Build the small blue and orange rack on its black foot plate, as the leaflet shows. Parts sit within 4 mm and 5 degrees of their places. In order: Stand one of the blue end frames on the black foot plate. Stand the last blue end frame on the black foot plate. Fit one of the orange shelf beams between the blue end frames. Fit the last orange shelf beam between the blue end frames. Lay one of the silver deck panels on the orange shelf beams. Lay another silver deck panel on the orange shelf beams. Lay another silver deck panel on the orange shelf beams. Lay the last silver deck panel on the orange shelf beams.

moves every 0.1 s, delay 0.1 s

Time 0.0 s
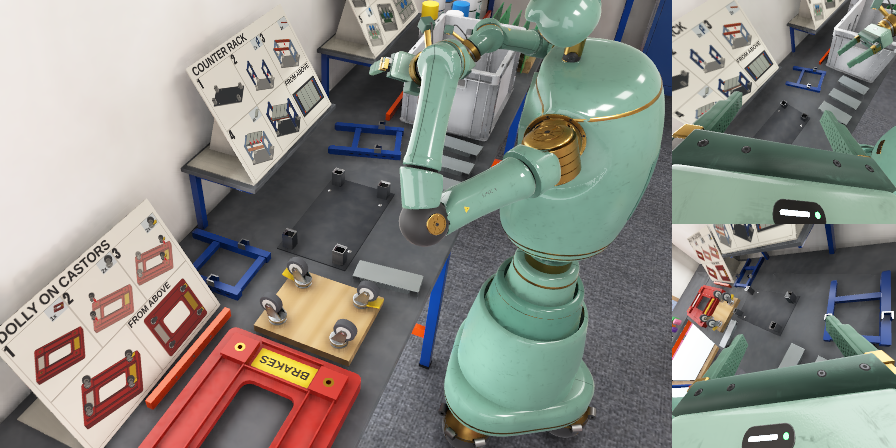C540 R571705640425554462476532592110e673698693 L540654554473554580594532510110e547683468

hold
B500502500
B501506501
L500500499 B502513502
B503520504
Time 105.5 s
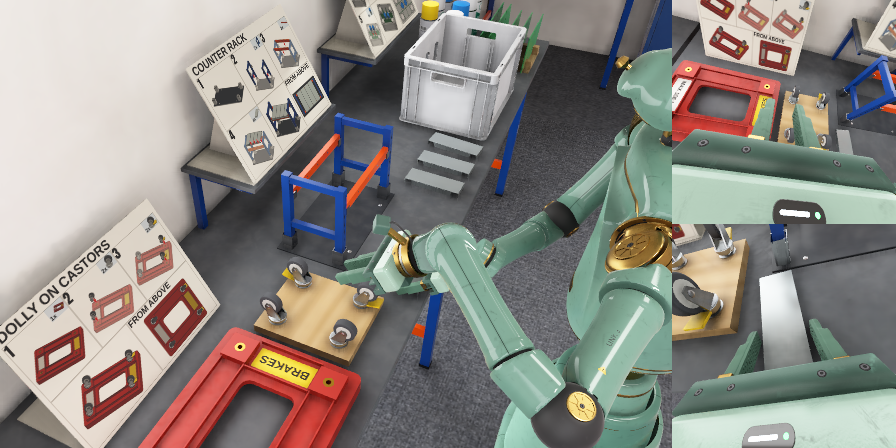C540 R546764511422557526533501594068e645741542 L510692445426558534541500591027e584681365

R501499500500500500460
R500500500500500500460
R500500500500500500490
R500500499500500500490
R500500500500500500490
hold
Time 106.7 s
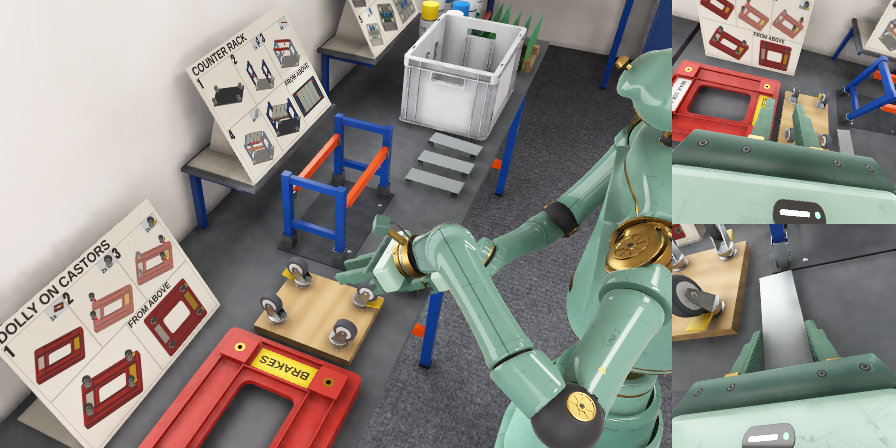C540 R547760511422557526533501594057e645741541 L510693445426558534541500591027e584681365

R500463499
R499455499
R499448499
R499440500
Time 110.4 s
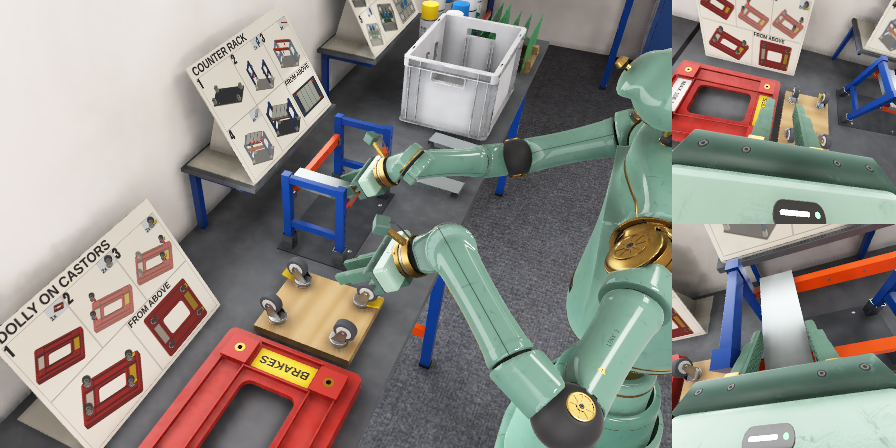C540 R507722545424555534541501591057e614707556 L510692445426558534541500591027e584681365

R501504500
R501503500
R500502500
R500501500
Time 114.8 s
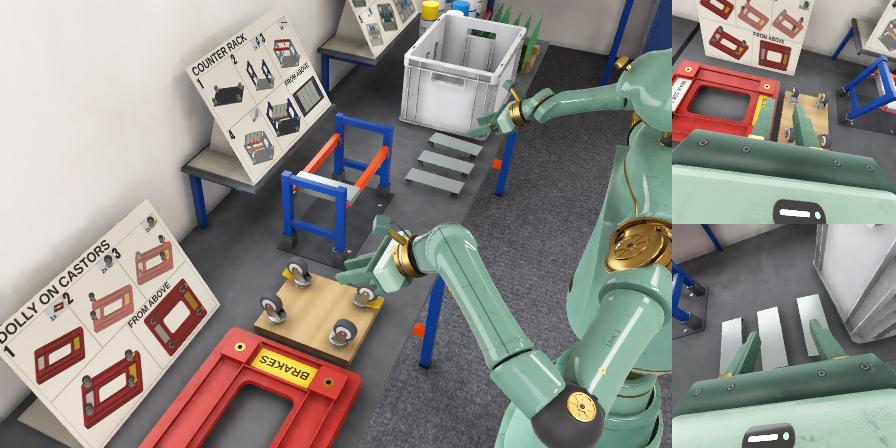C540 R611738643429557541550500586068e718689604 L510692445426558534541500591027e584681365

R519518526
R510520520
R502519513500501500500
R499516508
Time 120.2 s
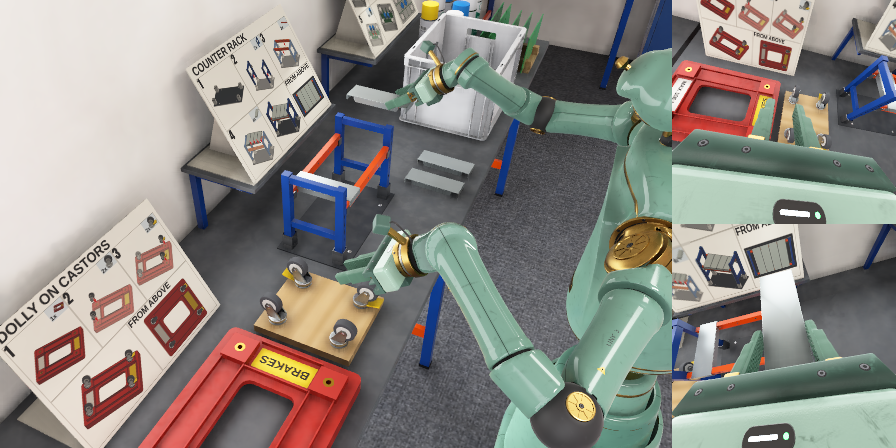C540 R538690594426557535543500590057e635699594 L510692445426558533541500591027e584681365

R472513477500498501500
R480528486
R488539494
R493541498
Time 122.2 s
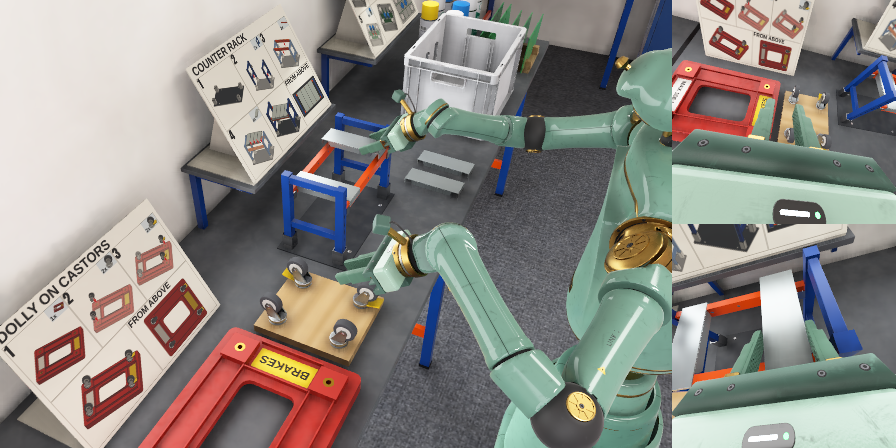C540 R526719586425557535542499591057e634709587 L510692445426558534541500591027e584681365

R501507500
R501508500
R500507500e501505497
R500505500e501505497
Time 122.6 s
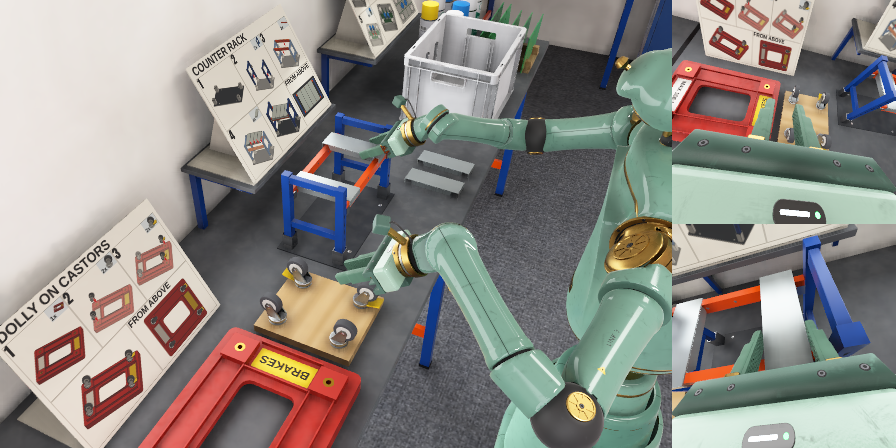C540 R526722586425556535542499591057e635711586 L510692445426558534541500591027e584681365

R501504499
R501502499
R501502500
R500501500
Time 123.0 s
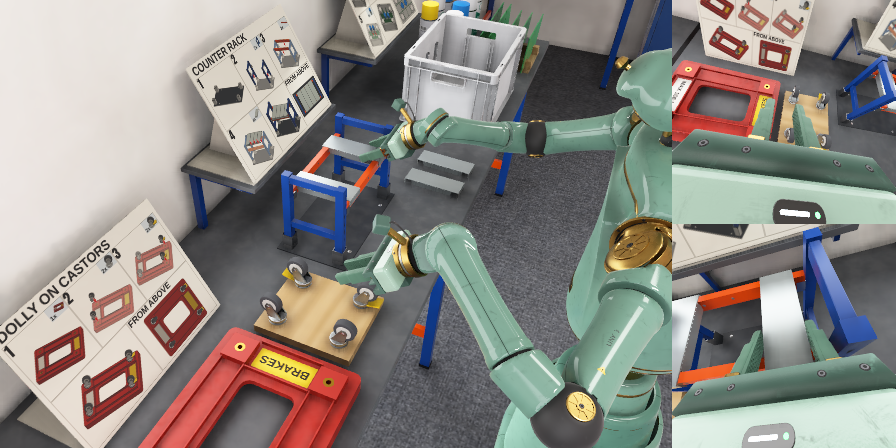C540 R526724586425556535542499591057e635712586 L510692445426558534541500591027e584681365

R500501500
hold
hold
R500499500
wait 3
R501500500500500500515
R501500500500500500504
R502498499
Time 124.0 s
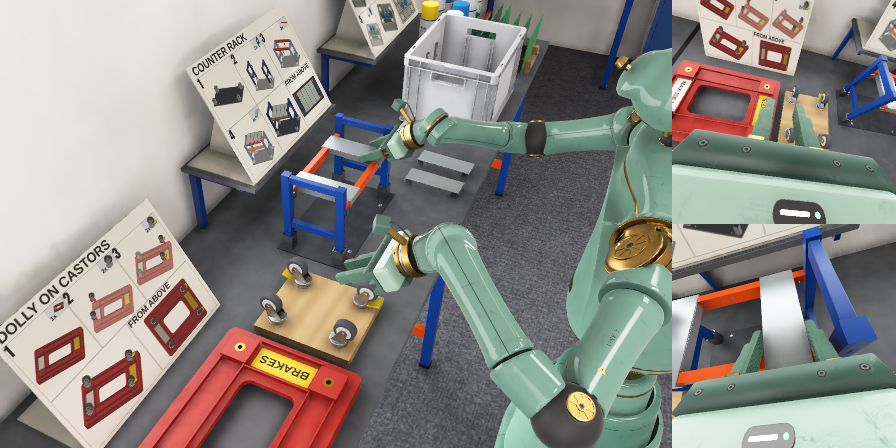C540 R526724586425556535542499591057e635712586 L510692445426558534541500591027e584681365

R504493497
R508486495
R512480492
R515475491
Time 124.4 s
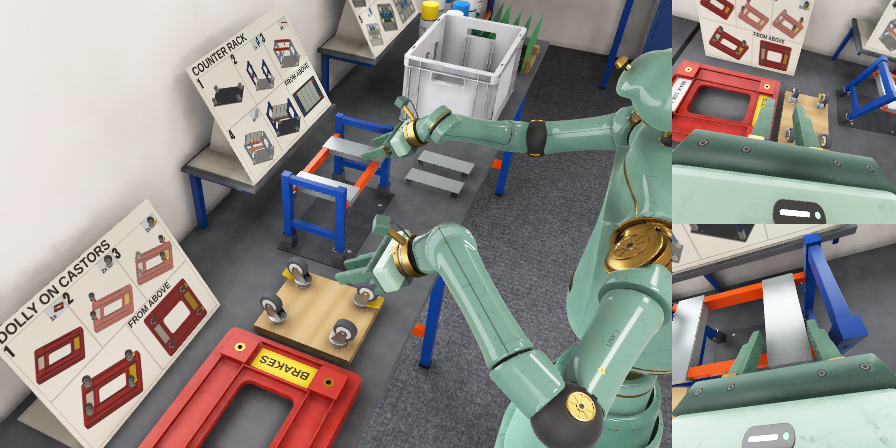C540 R529719584425556535542499591061e636711587 L510692445426558534541500591027e584681365

R519470490
R524467491500500500507
R530467495
R535474501
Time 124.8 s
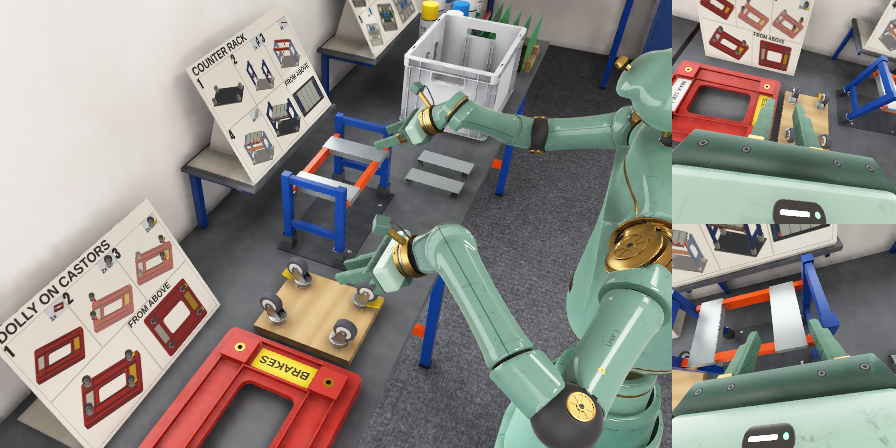C540 R539706581425556535542500591068e638710590 L510692445426558534541500591027e584681365

R538488512
R541503523500501499500
R544517533e550507523
R545525537e561506523
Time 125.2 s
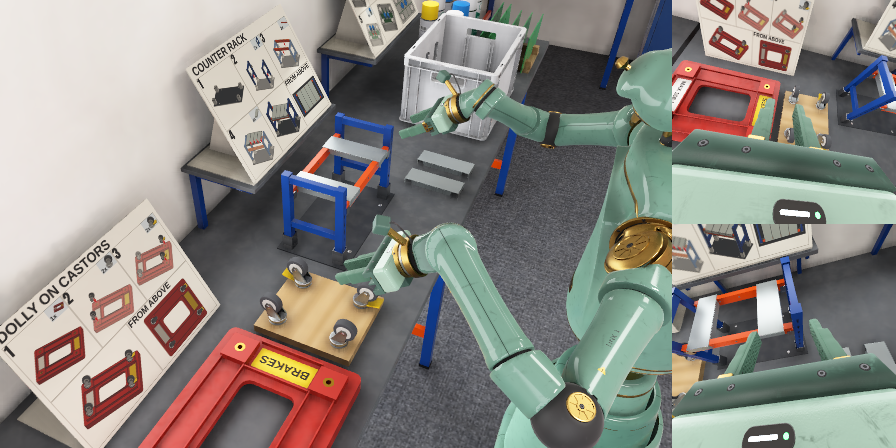C540 R555706589425556535542499591068e652712598 L510692445426558534541500591027e584681365

R546529540500501499500e567500522
R546530540
R545530540499501499500
R544529540
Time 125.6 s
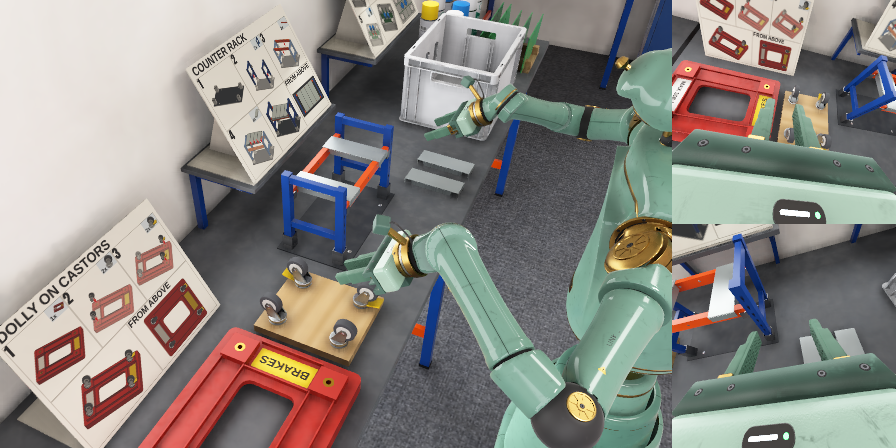C540 R574718605426557536543499590068e681709606 L510692445426558534541500591027e584681365

R544528539500501500500
R542527537
R538525534500501500500e541458504
R532524530
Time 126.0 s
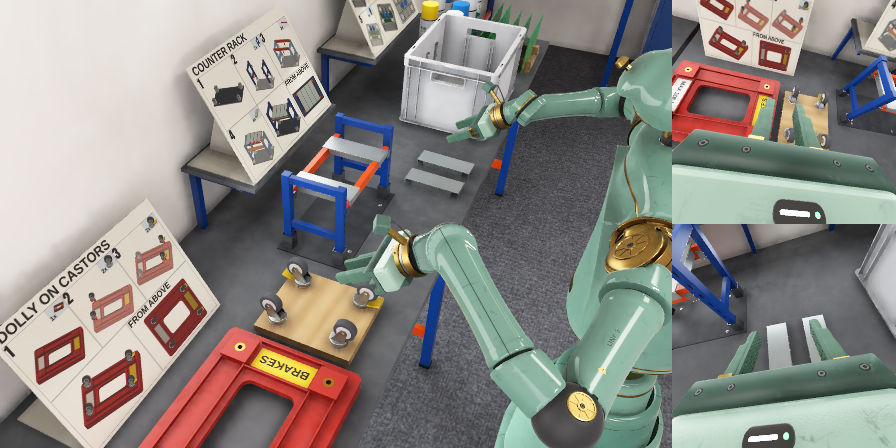C540 R591730620426557537544499590068e704692609 L510692445426558534541500591027e584681365

R526524525
R519524522
R510525517500501499500
R503523512
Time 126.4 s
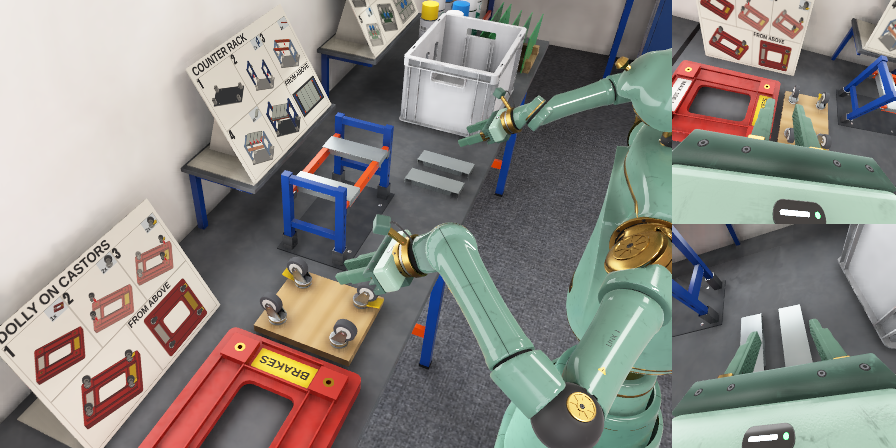C540 R599740630427557537544500590068e708684609 L510692445426558534541500591027e584681365

R498519506
R497513503
R497507501
R499503500
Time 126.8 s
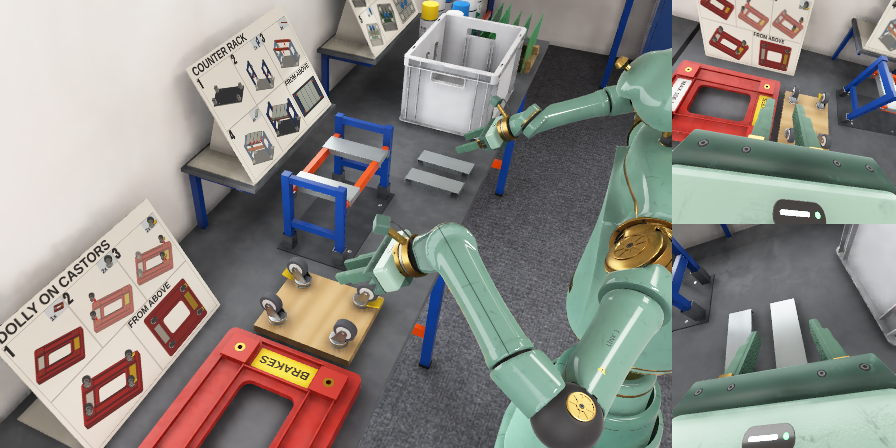C540 R598746632427557537545499589068e707692608 L510692445426558534541500591027e584682365

hold
hold
hold
R497508501
R493517501499500501500
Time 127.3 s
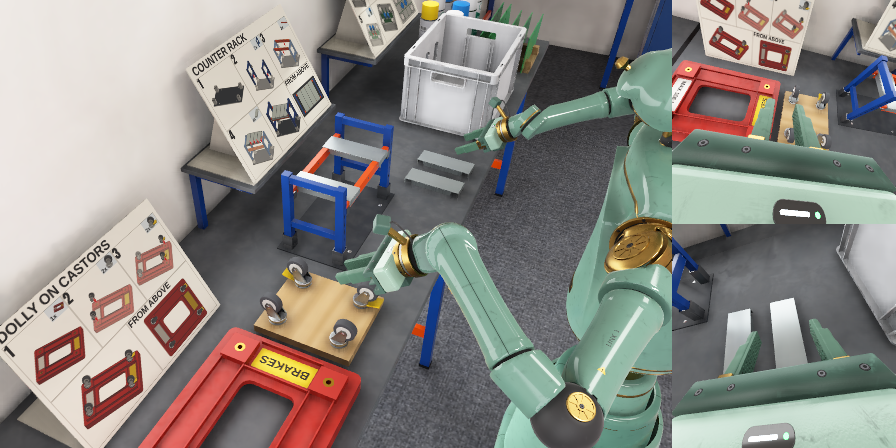C540 R598747631427557537545499589068e707694608 L510692445426558534541500591027e584682365

R491522502
R491522502
R492519502
R494517501
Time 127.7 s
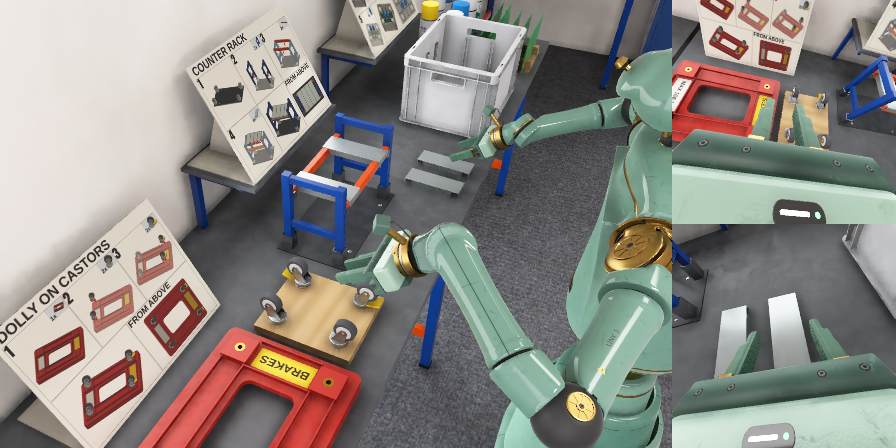C540 R594756632427557537545501589068e703704605 L510692445426558534541500591027e584682365

R495515502
R496512502
R497509502
R498506501
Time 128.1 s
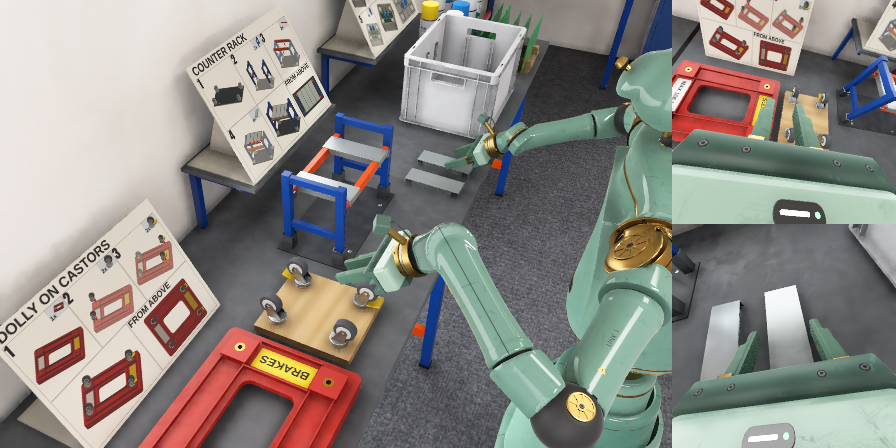C540 R592762633426557537545501589068e701708604 L510692445426558534541500591027e584682365

R499503500
R500501500
hold
R501500500500500500460
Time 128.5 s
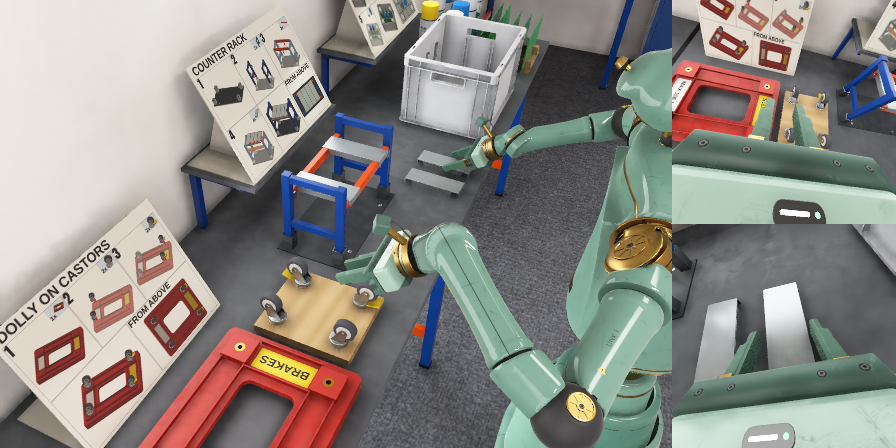C540 R592763633426557537545501589068e700709603 L510692445426558534541500591027e584682365

R500500500500500500460
R500500500500500500460
R500500500500500500490
R501500500500500500490
R501500500500500500490
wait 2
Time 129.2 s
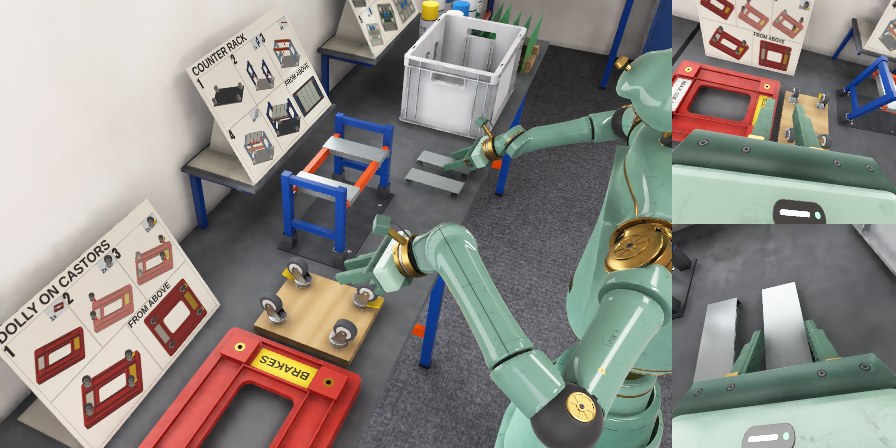C540 R592763633426557537545500589057e700709603 L510692445426558534541500591027e584682365

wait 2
R500491500
R500482500
R498472499
R497467497
R492461494e499485507
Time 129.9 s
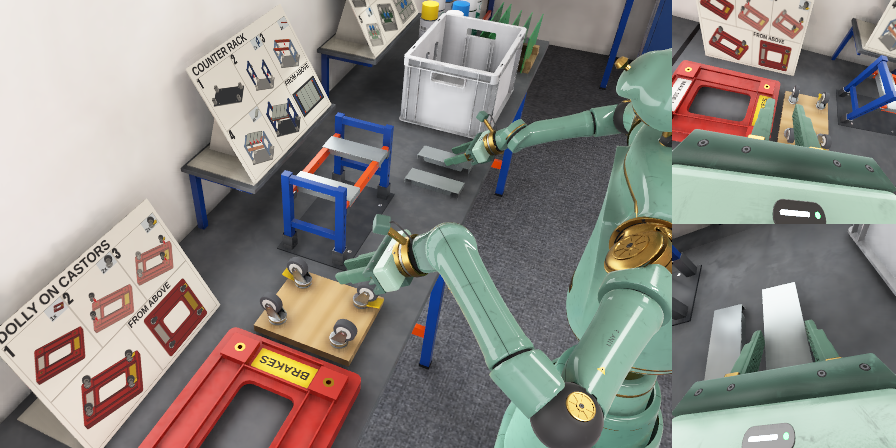C540 R591755633427557537545500589057e701703606 L510692445426558534541500591027e584682365

R487457490499500500500e495488506
R481453485
R477448481
R473447478500499499500
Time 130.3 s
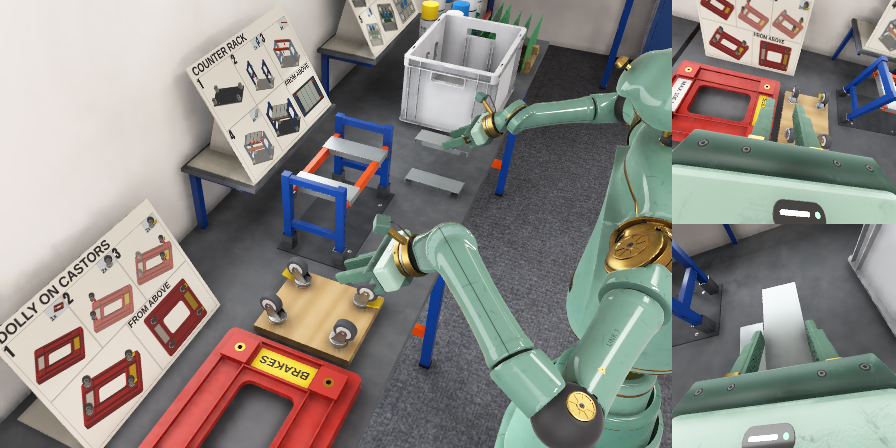C540 R585737629427558536545501589057e696699609 L510692445426558534541500591027e584681365

R471447477
R468449474
R466451472499499500500
R463454470499499499500
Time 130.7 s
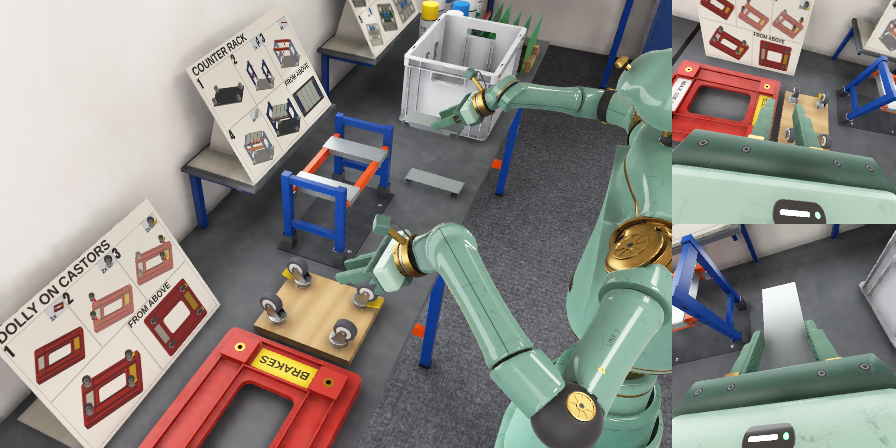C540 R573716619427559536544500590057e679702609 L510692445426558533541500591027e584681365

R461458469
R458463466
R456468464500499500500
R454476462
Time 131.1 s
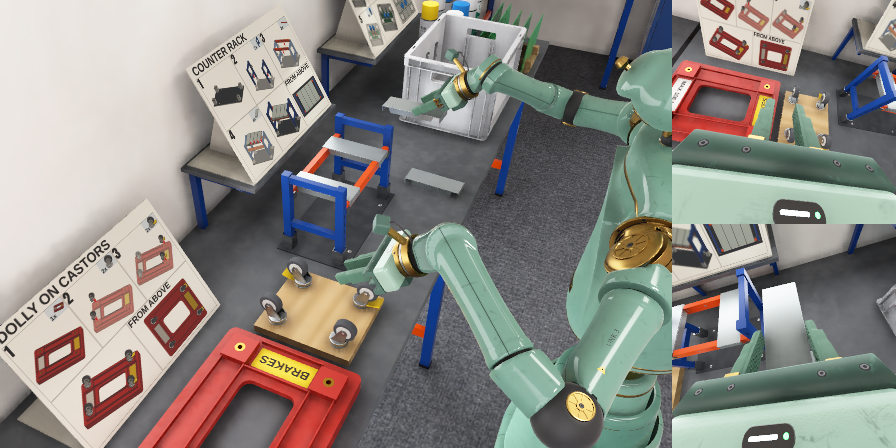C540 R556700605428560535544501590057e653700604 L510692445426558533541500591027e584681365

R453484461500499499500
R452495461
R454505462
R459514466499499500500
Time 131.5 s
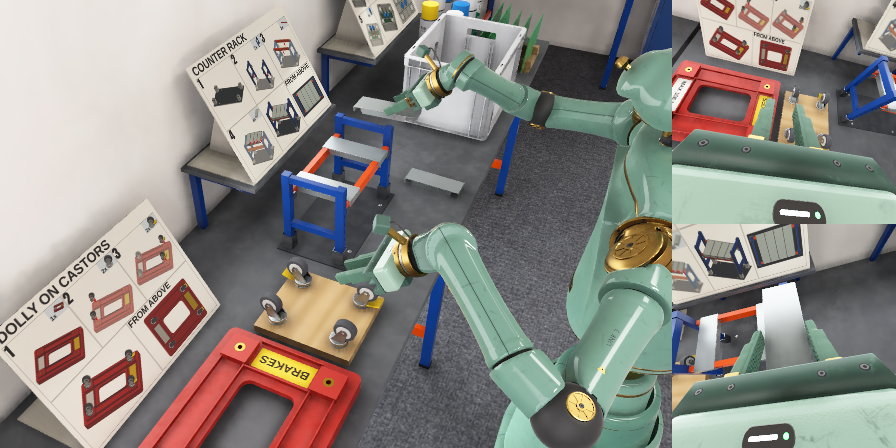C540 R536695590429562534543500590057e632696592 L510692445426558533541500591027e584681365

R464519471
R470522477
R474523481500500500500
R480524487
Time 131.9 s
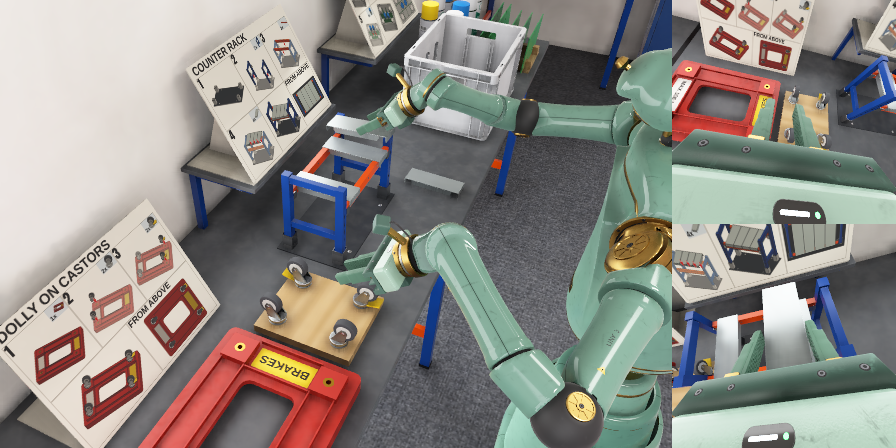C540 R521702578429562532542500591057e622696582 L510693445426558533541500591027e584681365

R484523493
R490520499500499500500
R494515501
R498510502
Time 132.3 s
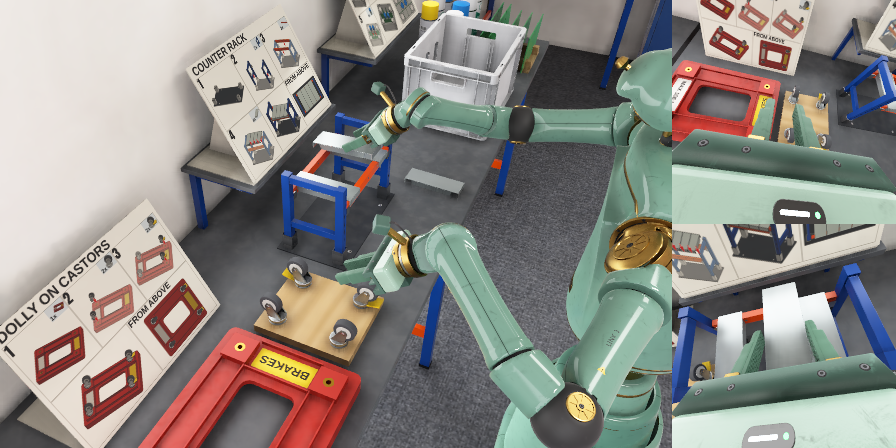C540 R515711575429563532541500591057e620697578 L510692445426558534541500591027e584681365

R500505501
R501502501
hold
hold
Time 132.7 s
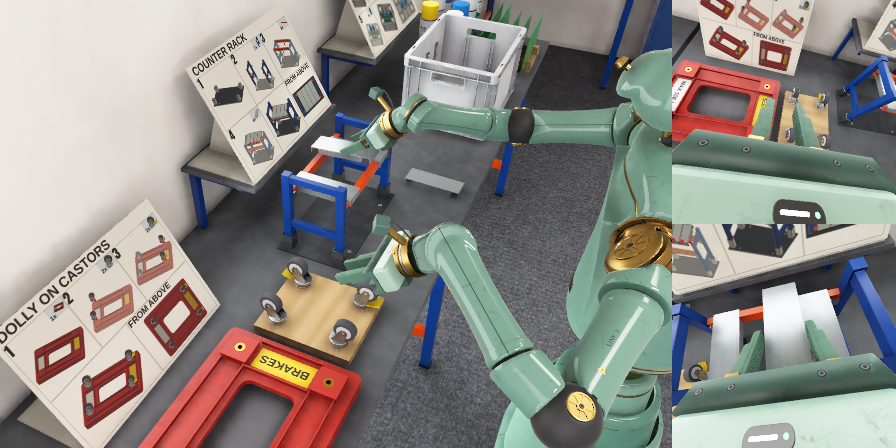C540 R514713575429563532541500591057e620698578 L510692445426558534541500591027e584681365

hold
R501503500
R501506499
R501507499
R501507499
